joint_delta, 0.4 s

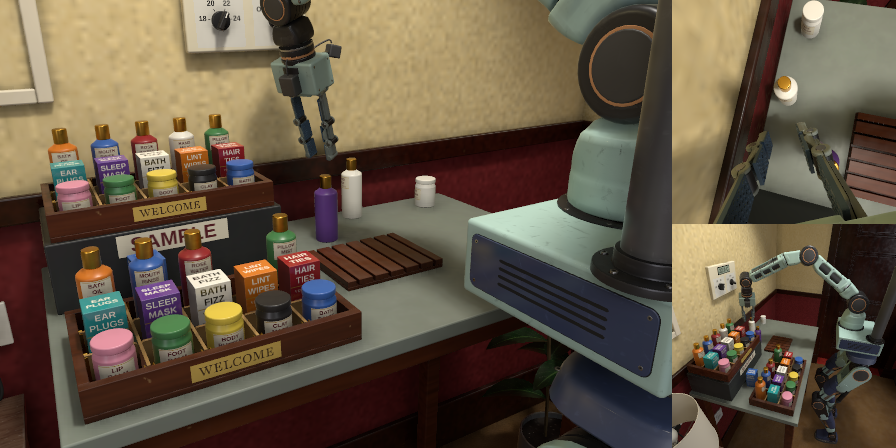R joints -3 49 14 69 -32 62 90, 676 37 966, 14 -27 -95, -90 -44 0, 38. Torso joints 377. Base. Camera -311 536 1192, 83 -45 -33, -48 -88 -2

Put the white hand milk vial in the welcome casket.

R625475559564478395205500 B500500500
